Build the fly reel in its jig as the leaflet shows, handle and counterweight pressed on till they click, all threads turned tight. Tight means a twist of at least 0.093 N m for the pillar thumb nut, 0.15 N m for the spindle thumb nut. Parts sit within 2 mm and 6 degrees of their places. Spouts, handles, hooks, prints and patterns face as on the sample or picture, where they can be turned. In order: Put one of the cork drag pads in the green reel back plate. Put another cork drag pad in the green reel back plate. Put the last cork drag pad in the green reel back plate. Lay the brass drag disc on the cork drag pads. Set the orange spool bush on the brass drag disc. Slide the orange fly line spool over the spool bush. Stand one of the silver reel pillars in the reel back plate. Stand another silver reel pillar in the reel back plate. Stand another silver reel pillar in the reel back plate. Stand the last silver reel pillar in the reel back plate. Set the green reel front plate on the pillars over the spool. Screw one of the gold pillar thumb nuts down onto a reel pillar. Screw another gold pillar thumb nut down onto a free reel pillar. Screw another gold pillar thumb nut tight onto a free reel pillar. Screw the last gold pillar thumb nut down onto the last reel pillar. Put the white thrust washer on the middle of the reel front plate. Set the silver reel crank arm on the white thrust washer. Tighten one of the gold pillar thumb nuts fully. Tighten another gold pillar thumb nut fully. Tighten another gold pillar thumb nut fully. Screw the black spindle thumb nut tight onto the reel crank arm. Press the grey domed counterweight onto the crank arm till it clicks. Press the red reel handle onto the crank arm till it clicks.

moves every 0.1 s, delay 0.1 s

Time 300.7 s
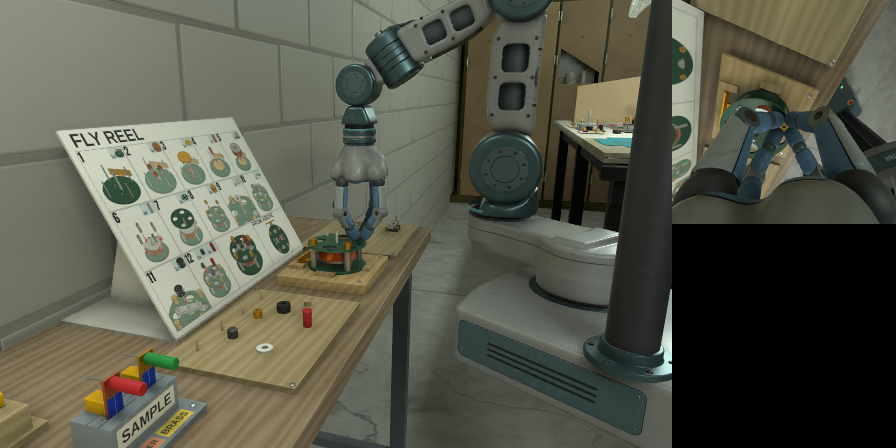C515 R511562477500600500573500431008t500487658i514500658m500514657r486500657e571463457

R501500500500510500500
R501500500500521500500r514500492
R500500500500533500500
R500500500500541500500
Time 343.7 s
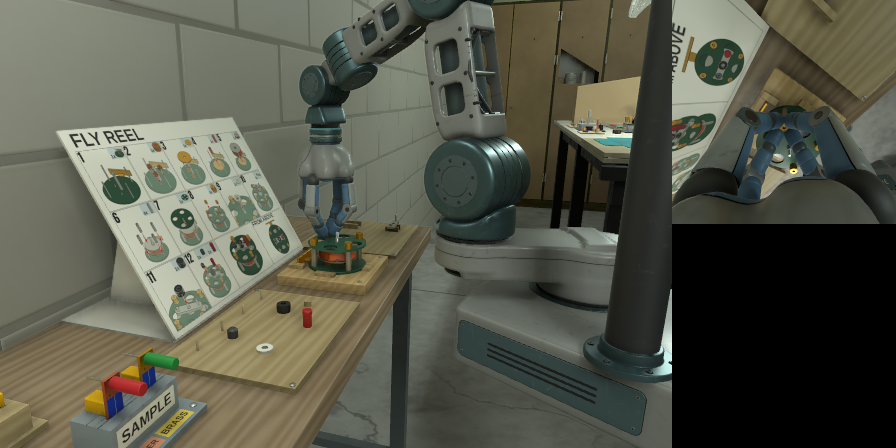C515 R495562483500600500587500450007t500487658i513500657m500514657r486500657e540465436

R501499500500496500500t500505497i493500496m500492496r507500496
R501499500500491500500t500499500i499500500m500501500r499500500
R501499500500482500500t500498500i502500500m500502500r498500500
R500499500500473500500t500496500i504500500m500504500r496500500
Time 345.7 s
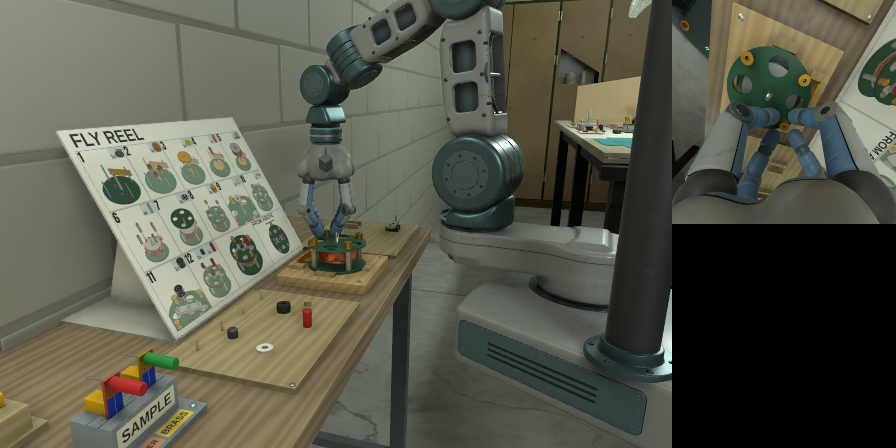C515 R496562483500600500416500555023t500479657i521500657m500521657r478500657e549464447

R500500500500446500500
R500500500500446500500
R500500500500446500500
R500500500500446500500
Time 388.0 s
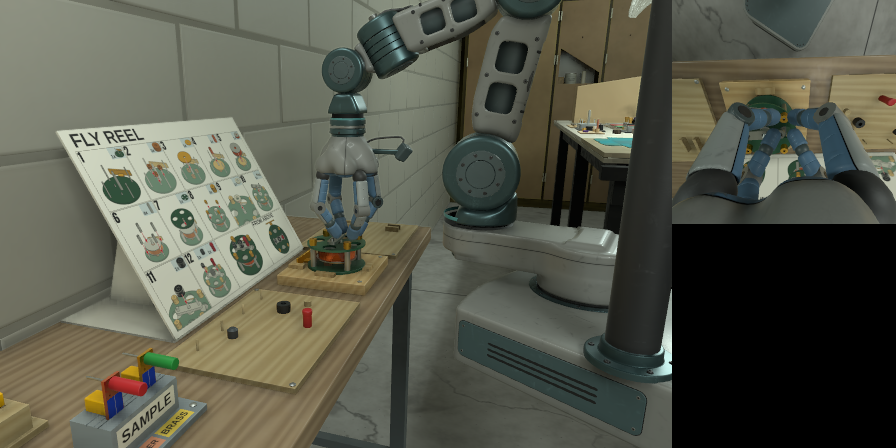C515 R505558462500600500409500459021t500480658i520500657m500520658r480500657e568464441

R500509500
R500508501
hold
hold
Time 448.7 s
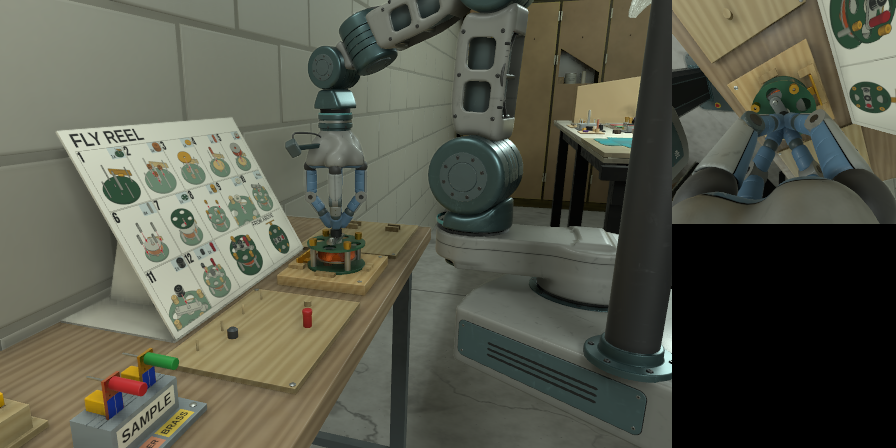C515 R500555472500600501484499599000t500491659i511500659m500510659r489500659e556463435

R501500500500446500500m500492496
R500500500500447500500m500492496
R500500500500447500500t500505497i493500496
R500500500500446500500r507500496
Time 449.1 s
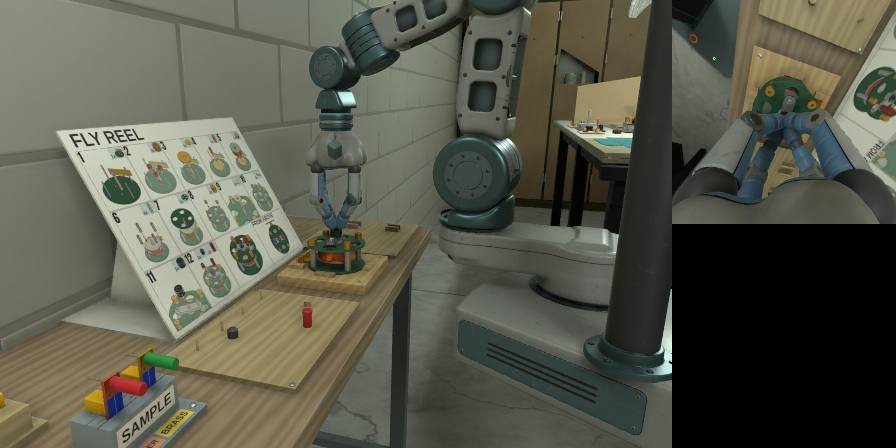C515 R500555472500600500419500558000t500490659i512500659m500510659r488500659e559463440

R500500500500446500500
R500500500500446500500
R500500500500447500500
R500500500500447500500i494500497
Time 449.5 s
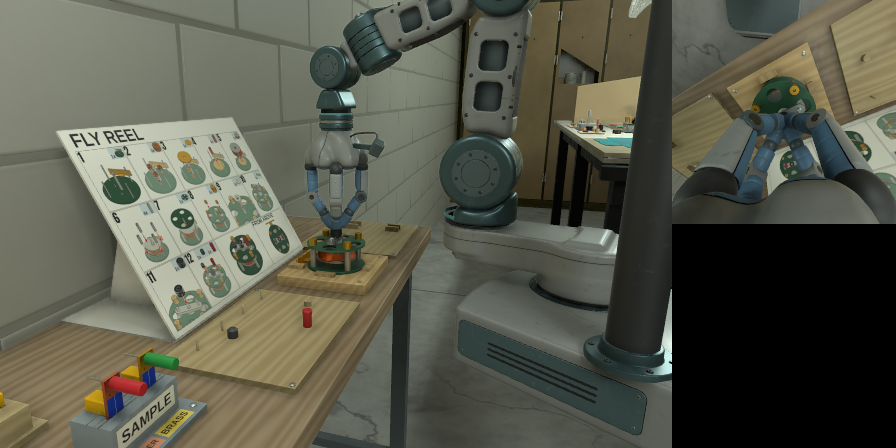C515 R500555472500600500402500483001t500490659i512500658m500510659r488500659e562463445

R500500500500446500500
R500500500500446499500t500505497m500493496r507500496
R500500500500447499500r506500496
R500500500500447500500
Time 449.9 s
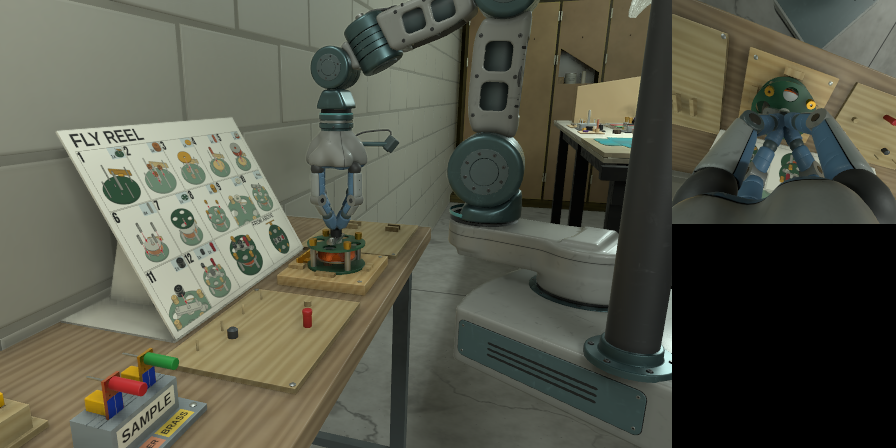C515 R500555472500600500443501418001t500490658i512500658m500510659r488500658e563463450

R500500500499446500500
R500500500499446500500
R500500500500446500500t500504498r506500497
R500500500500446501500
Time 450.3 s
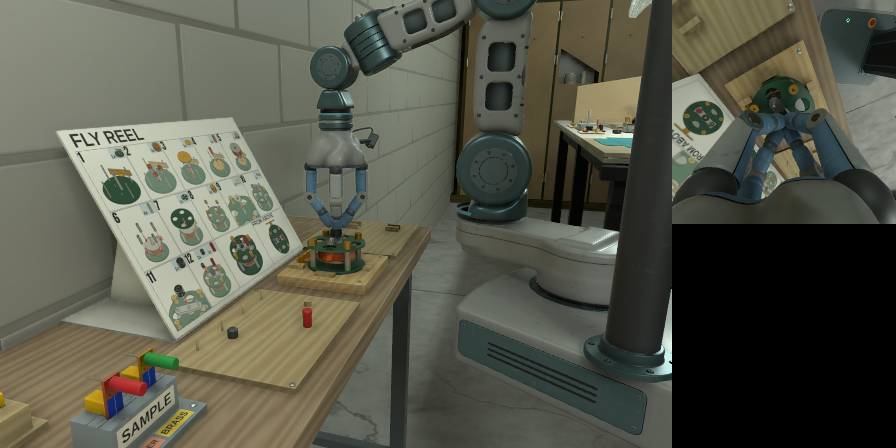C515 R500555472500600500517500402001t500490658i512500658m500510659r488500658e564463454

R501500500500448500500i495500497
R500500501500455500500
R500500500500463500500
R500503500500478500500
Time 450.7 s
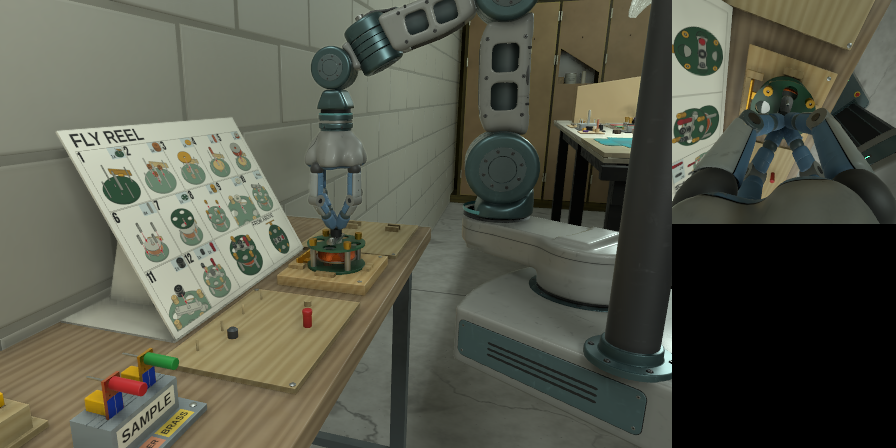C515 R500555472500600500577500437001t500490658i512500658m500510659r488500658e565463457

R500505500m500494496
R500504500
hold
Rt500503498
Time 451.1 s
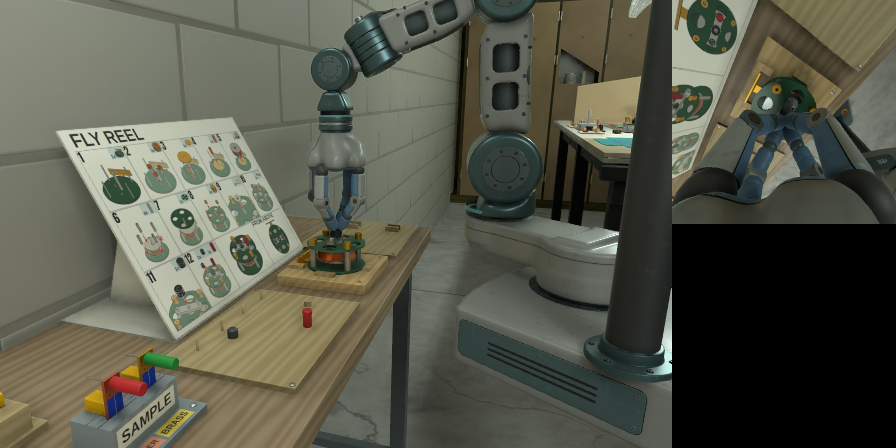C515 R500556472500600500585500447001t500491658i512500658m500510658r488500658e565463457

Ri495500497r505500497
R500503500500502500500
R500503500500512500500
R500503500499525500500m500494497e498500494
R501502500499539500500t500505498i493500497m500491496r508500497
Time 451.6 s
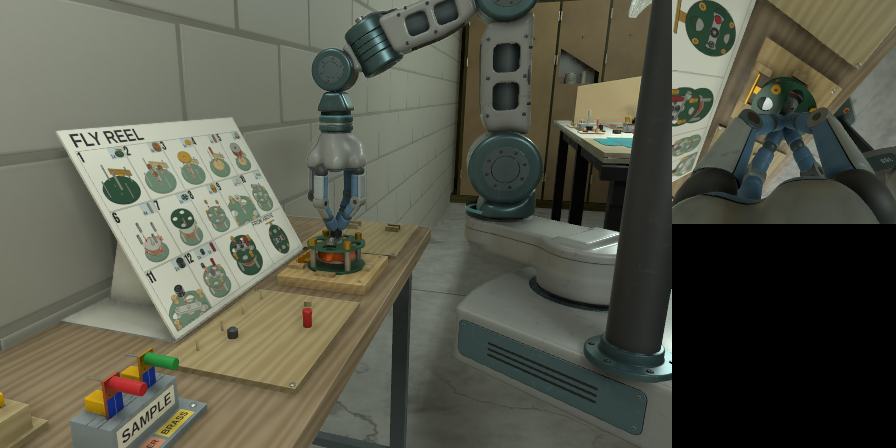C515 R500556472500600501581501442000t500491657i512500657m500510658r488500657e565463457

R501502500500550499500t500497500i498500500m500498499r502500500
R501503500500554499500m500501499r503500500
R500503500500555500500t500498500i496500500m500500499r504500500
R500502500500555500500t500497501m500499499r505500499
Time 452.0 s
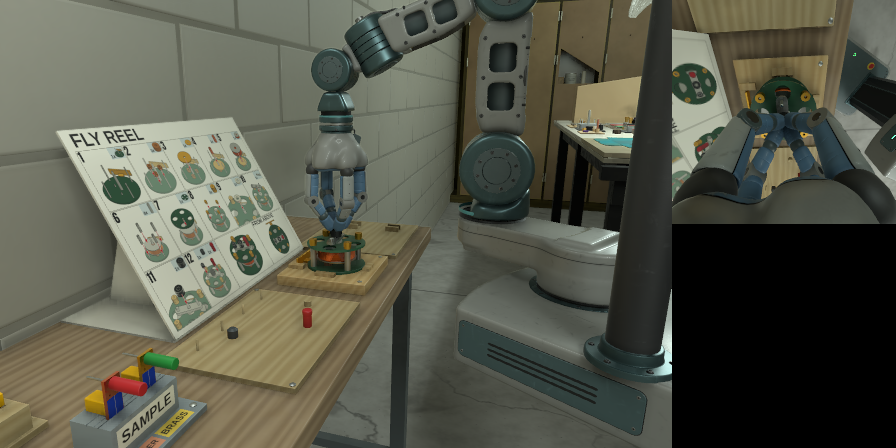C515 R500556472500600500521500402003t500489657i512500658m500512658r488500658e564463452

R501502501500555499500i494500499m500499499r505500499
R501502501499555499500t500501499i494500496m500494497r506500496
R501502500500556500500t500506497i490500494m500489495r511500494
R500502500500555500500t500508496i487500492m500486493r514500492
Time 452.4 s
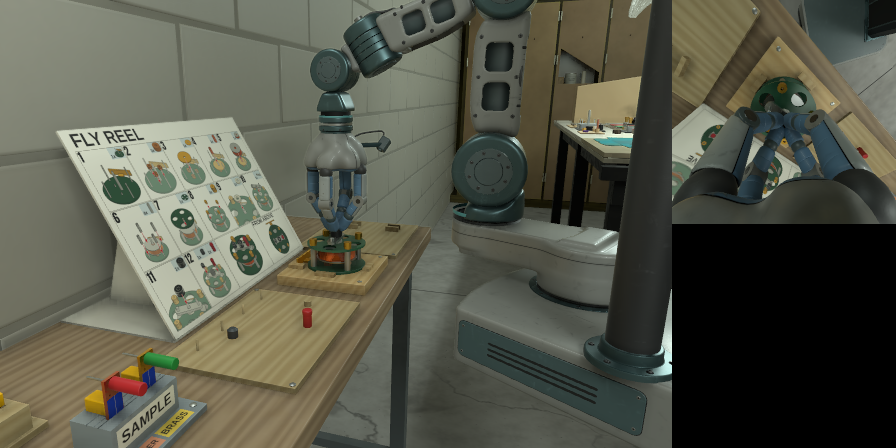C515 R500556472500600500445500416005t500487657i511500658m500512658r489500658e563463449

R500502500500555500500t500508497i487500493m500486493r514500493
R500502500500555500500
R500501500500555500500
R500502500499555500500t500507496r514500492
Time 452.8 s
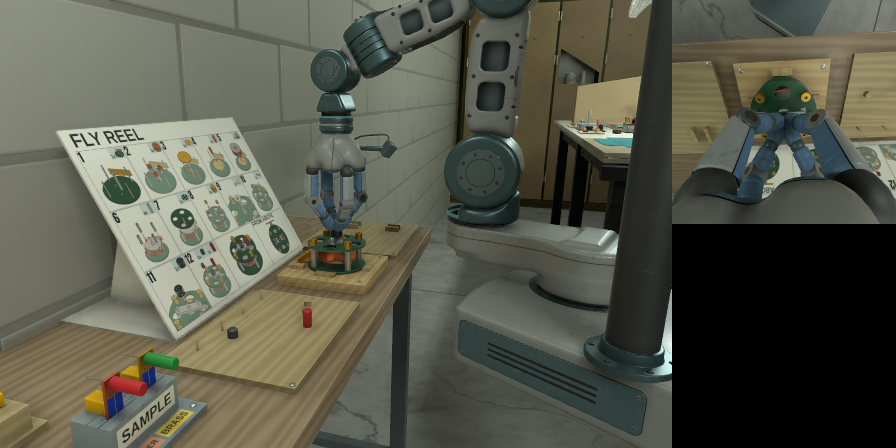C515 R500557472500600501402500480003t500489657i510500658m500510658r490500658e561463444

R500502499499555500500e491500486
R500502499500555500500
R500502499500555499500
R501502500500555500500
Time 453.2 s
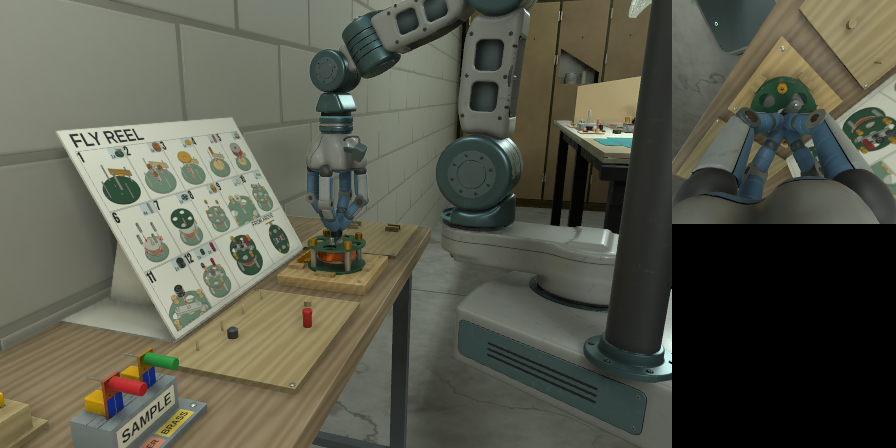C515 R500557472500600501417499555003t500489657i510500658m500510658r490500658e558463439

R501501500500555500500
R500501499500555500500
R500502499499555500500
R500502499500555500500
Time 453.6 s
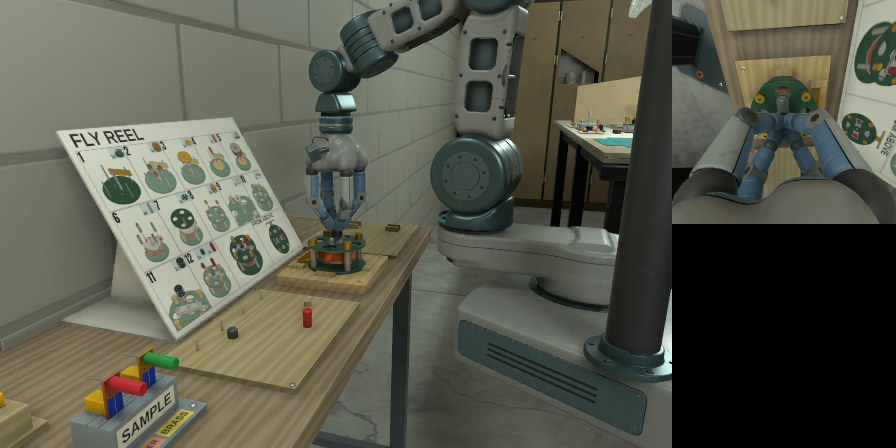C515 R500557472500600500481500598003t500489657i510500658m500510658r490500658e555463435

R500501499500555500500
R500501499500554500500
R500502500500554500500
R500501500500555500500
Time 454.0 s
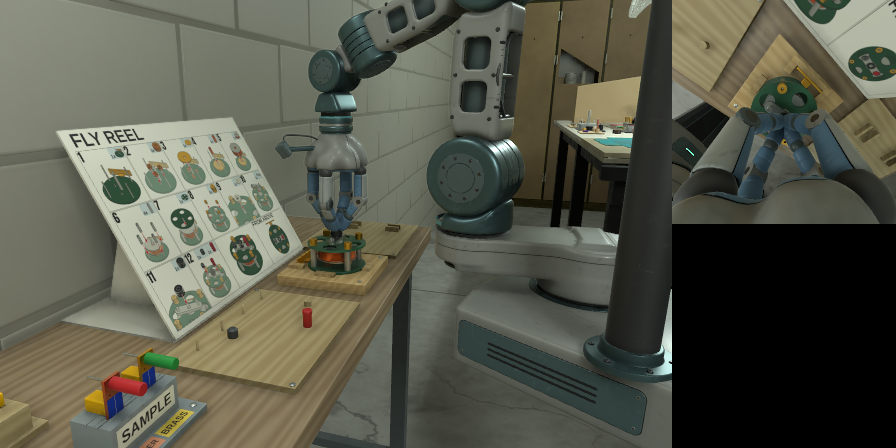C515 R500557472500600500556500583002t500489657i510500658m500510658r490500658e552463431

R500501500500555500500
R500501499500554500500
R499501499501553500500
R499502500501547500500
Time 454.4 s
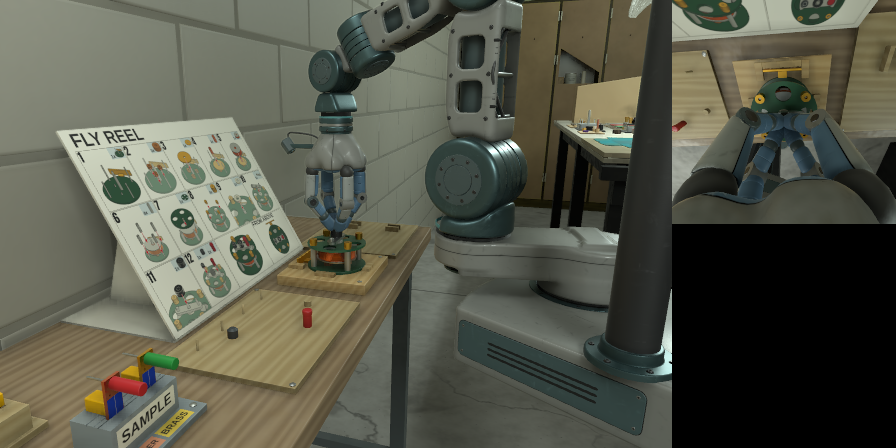C515 R500557472500600499598500519002t500489657i510500658m500510658r490500658e549463428

R499502500500538500500
R500501500500522500500
hold
R500501500500502500500
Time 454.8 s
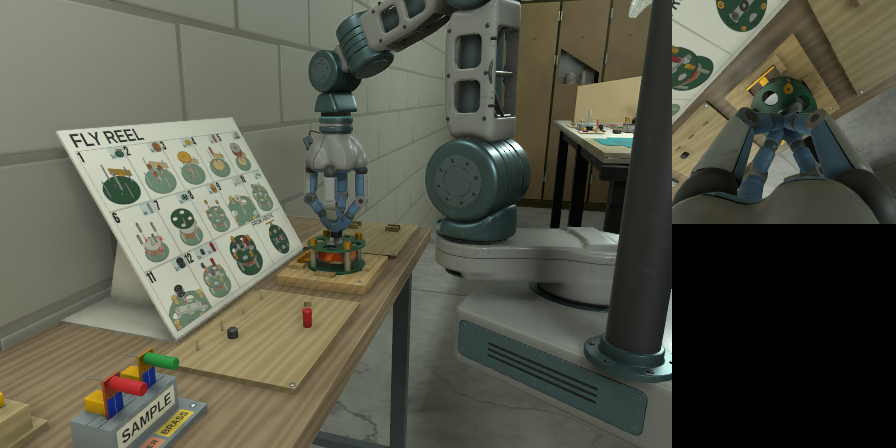C515 R500557472500600500597500475002t500489657i510500658m500510658r490500658e548463427

hold
hold
R500499500
R500496500500498500500
R500496500500488500500
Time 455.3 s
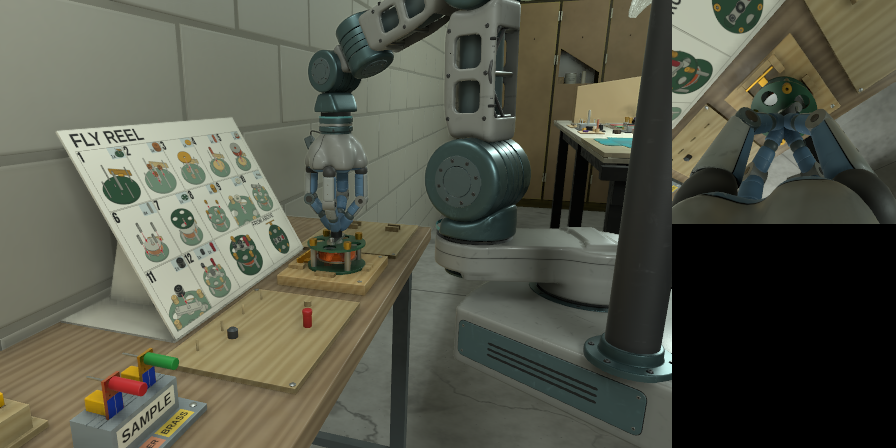C515 R500557472500600499597499475002t500489657i511500658m500510658r490500658e548463427

R500497500501476501500m500488493r513500493
R500500500500462500500m500487493r514500493
R500500500500452500500
R500500500500447500500
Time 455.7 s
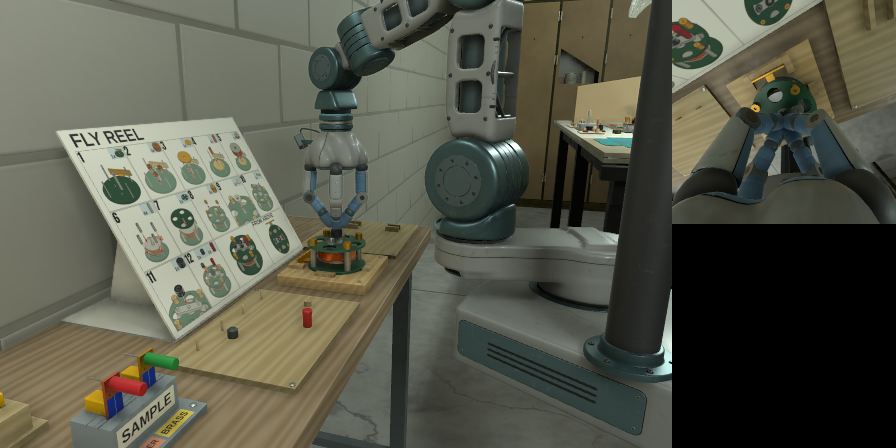C515 R500556472500600500599500516002t500489656i510500658m500510657r490500658e550463428

R500500500500446500500
R500500500500446500500
R500500500499447500500t500502500i495500498m500495498r506500497
R501500500499447500500t500501500r505500497
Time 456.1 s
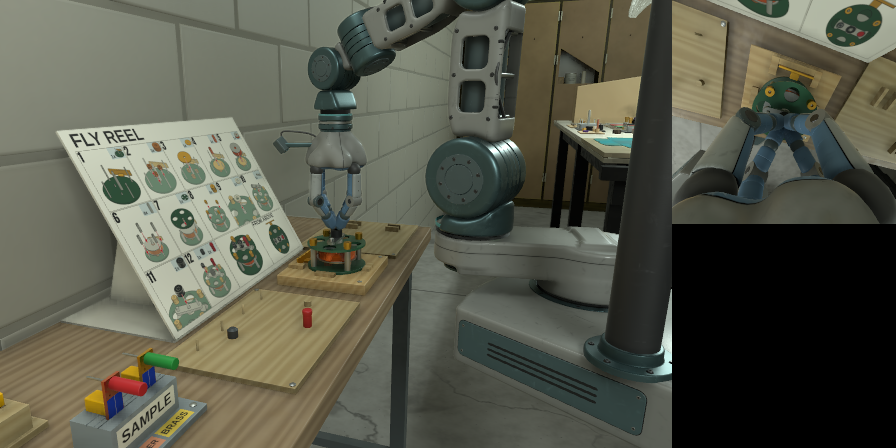C515 R500556472500600500558500582002t500489656i510500658m500510658r490500658e553463431

R500500500500446500500i496500497m500495497
R500500500500446500500t500503499i494500497
R500500500500446500500
R500500501500447500500
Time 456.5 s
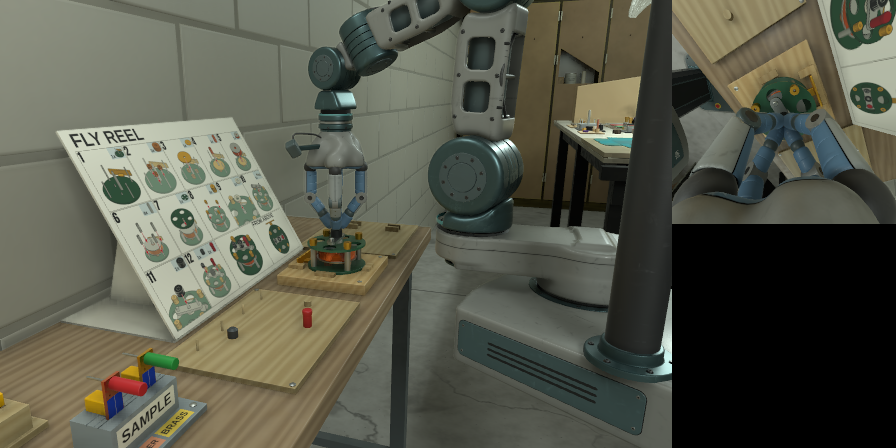C515 R500556472500600500483500599004t500488657i511500658m500511658r489500658e556463435

R500500501500447500500i495500497
R500500500500446500500t500502498
R500500500500446500500
R500500500500447500500
